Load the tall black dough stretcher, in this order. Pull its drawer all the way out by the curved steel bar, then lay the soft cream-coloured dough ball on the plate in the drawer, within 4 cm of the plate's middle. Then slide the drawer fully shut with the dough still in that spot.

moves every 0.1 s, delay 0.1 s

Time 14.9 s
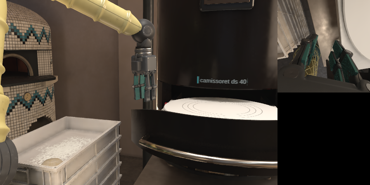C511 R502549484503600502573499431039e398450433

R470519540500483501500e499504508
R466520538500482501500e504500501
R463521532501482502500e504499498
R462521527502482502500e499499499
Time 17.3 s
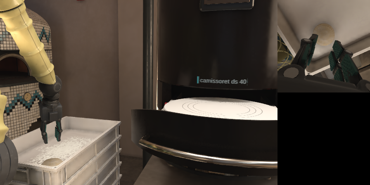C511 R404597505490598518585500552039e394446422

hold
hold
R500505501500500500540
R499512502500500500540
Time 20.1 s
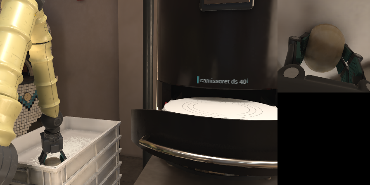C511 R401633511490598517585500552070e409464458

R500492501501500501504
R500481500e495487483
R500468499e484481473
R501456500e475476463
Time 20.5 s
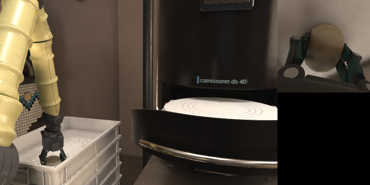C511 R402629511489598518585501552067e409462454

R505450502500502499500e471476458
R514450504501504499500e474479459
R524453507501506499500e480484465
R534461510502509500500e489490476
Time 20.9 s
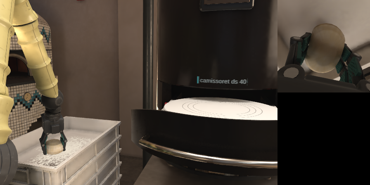C511 R405609512490598519587499549066e398451437

R542470513502512499500e495495487
R547478514503513498500e501498495
R549481514503513498500e503500500
R550482512503514499500e504501502
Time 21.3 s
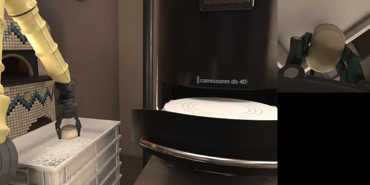C511 R422595517495597523594497534066e397448430

R550481510504515499500
R550480508504515499500
R550479507504514499500
R549478505503515499500
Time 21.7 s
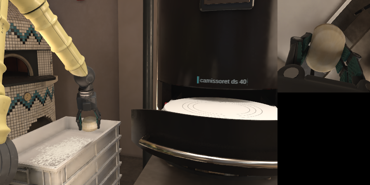C511 R447586522501596529599496510065e401448431

R549477503503515500500e504500502
R548475500503515500500e506499500
R548474496503516500500
R546473492503516500500
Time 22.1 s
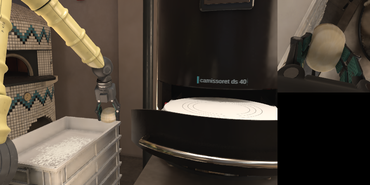C511 R466577523507594532599496490065e403448431

R544471491503515500500
R542469487503515501500
R540468482502516501500e498499496
R538467478501515501500
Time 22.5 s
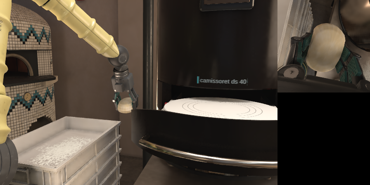C511 R489563518514593534593500464065e403448430

R536467475501515501500
R535469474501515501500
R536470474500515501500
R538473474500516502500e505501504
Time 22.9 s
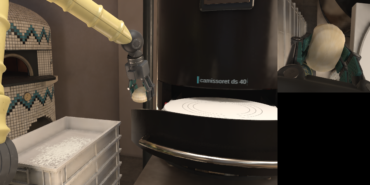C511 R503551509518593533584502446065e402447429

R541477475500516502500e506506514
R544481475499516502500e506512525
R545483477498516502500
R546487478498516501500
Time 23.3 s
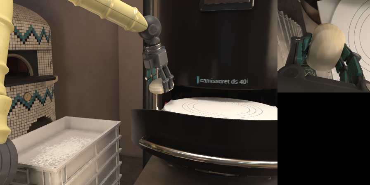C511 R524539496522594526566505425065e406451437

R548491478498516501500e523514527
R550494479498516501500e526519534
R550497482498516501500
R550500483497516501500
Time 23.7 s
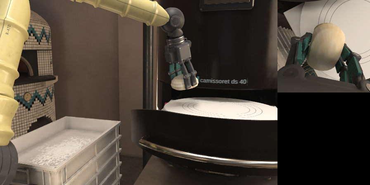C511 R543536487525595519549505413065e415456446

R550503482497515500500
R546507485497514500500
R539513489498512500500
R526522493498508499500e525515510
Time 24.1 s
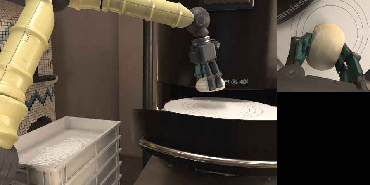C511 R565538480526596509527502404065e433464455

R515528495499504499500
R505526497500502499500
R500520499
R498515500
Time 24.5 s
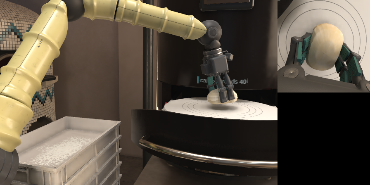C511 R573550478527596505519500402065e441470459

R498510500
R499505500
hold
hold
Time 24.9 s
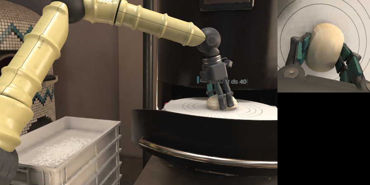C511 R573554478527596505519500402065e442471460

R499499500
hold
hold
hold
R499499500
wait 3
R499499500500500500539
hold
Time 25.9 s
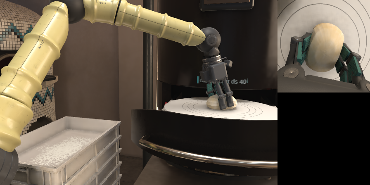C511 R573554478527596505519500402065e441471460

hold
hold
R500500500
hold
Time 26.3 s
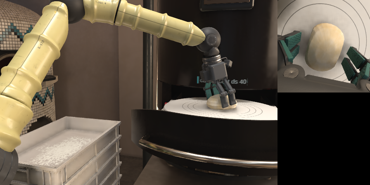C511 R573554478527596505519500402104e441471460

hold
hold
R499498500
R499495500
R499488500
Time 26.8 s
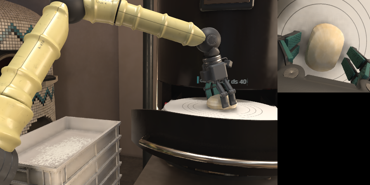C511 R573554478527596505519500402104e442471460

R499476500
R499465498
R496458492500501499500
R493459483501502499500e489485485
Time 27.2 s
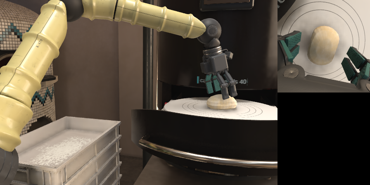C511 R573544478527596505519500402104e440469459

R489469471503504499500e486481480
R487481459504505499500e482482480
R484490452504506498500e479489491
R482495451504507498500e478493497
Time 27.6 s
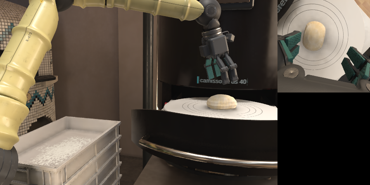C511 R569530465529595507514504401104e433462451

R482498452503507498500e480490491
R482498450503507499500
R483498448504506499500
R483498448504506498500e486493490
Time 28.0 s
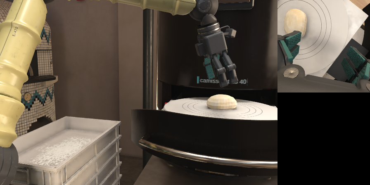C511 R562529444533594510504510401104e424457446

R482499450504507499500e487497496
R482500452505507499500e489493488
R483503450505507499500e493494490
R483505448506507499500e495495493
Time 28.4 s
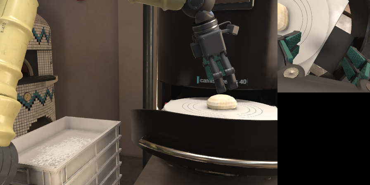C511 R554528422537592514494518402104e418453440

R482508451507507498500e500497495
R482511453508507498500e503495491
R483515454510507499500e509496489
R484520453511507499500e520501496
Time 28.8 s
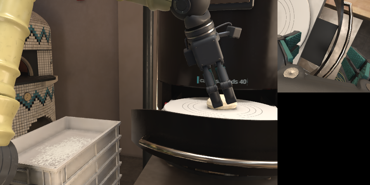C511 R546533397541588522484531406104e419450434

R485525456512507499500e526500494
R486529463513506499500e533500492
R487529469513505500500e539504494
R491526475511504500500e534502488
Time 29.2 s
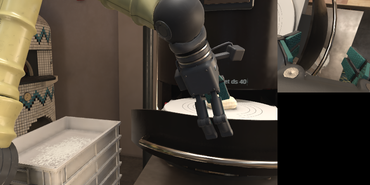C511 R539544378546582535476549416104e432450431

R495520485508503500500e524500488
R496512492505502500500e516501495
R497505498e508502500
Re502501501
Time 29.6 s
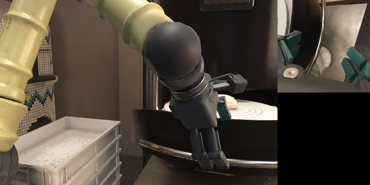C511 R537551372547577542473558423104e439450427

hold
hold
R499505500498500501460
R500512501496500501460
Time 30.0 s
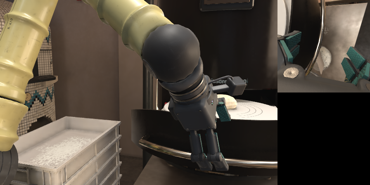C511 R537552372547577542473558423104e440450428

R501522503494500502460
R501532504492500503460
R502536508490500504460
R504533514490500503460
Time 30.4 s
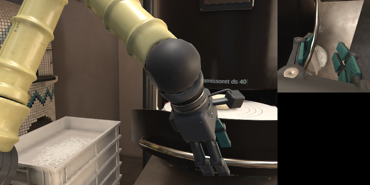C511 R537561373544582535471550419051e445454433

R505522519493500502463
R505510520497500501500
R504502519
R505500519
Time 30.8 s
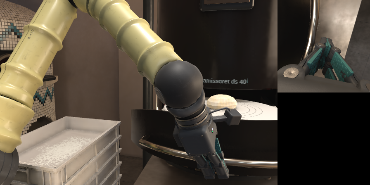C511 R540572382541587527470541414000e448462446

R508499526500500500500
R511499534
R514499543
R516499549
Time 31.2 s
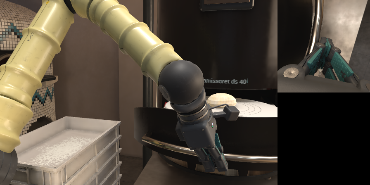C511 R543572391541587526470540414000e445465451

R517499552
R517498553
R517498553
R517498553
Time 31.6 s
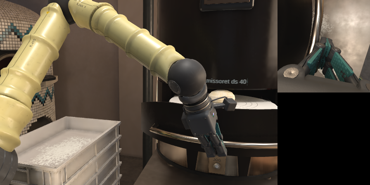C511 R551572415541588526469540413000e437475466

R517498553
R517497553
R518497553e492519519
R518497552e494519518
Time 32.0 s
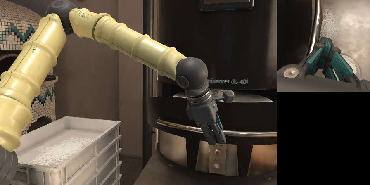C511 R557573434541588526469540413000e434480472

R517497553
R517497552
R517497552
R517497552
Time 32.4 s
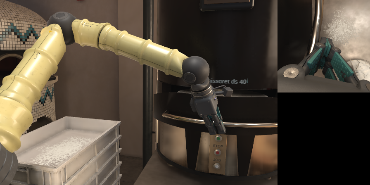C511 R564573457541588525469539413000e431489480

R516497548
R514497542
R510497531
R507497521
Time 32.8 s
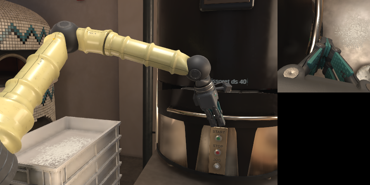C511 R571573477541588526469540413000e432496485

R504499513
R503499510
R502499508
R502499506
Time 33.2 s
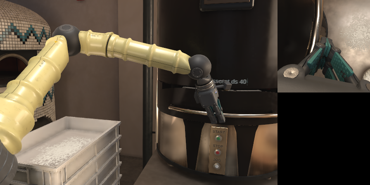C511 R573572484541588526469540414000e433498486

R502499506
R502499506
hold
hold
R501497502
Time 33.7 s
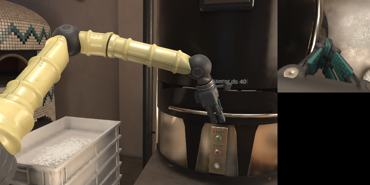C511 R573572484541587526470540413000e433498486

R499495497
R496490488
R492484477
R488481467
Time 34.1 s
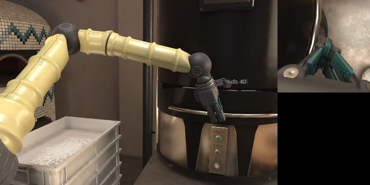C511 R572570481541587526470540414000e432497486

R487481463
R489483467
R491487473
R493491481
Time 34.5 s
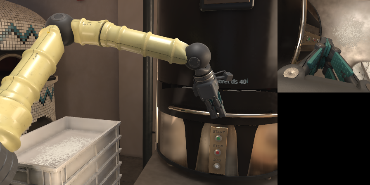C511 R567562467541587527470541414000e429489480

R496494488
R498497494
hold
hold
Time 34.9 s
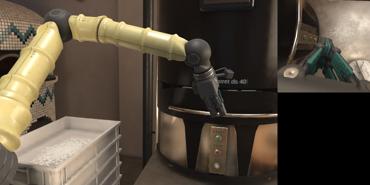C511 R566560462541587526470540414000e429486478

hold
R500499500500500500540
R500499500500500500540
R500500500500500500540
R499500500500500500540
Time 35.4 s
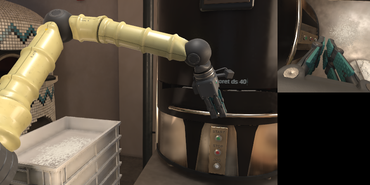C511 R566560462541587526469540414032e429486478

R499499500500500500540
R499499500500500500540
R500499500500500500535
hold
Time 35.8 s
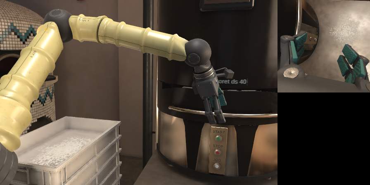C511 R566560462541587526469540414097e429486478

hold
R499500500
hold
hold
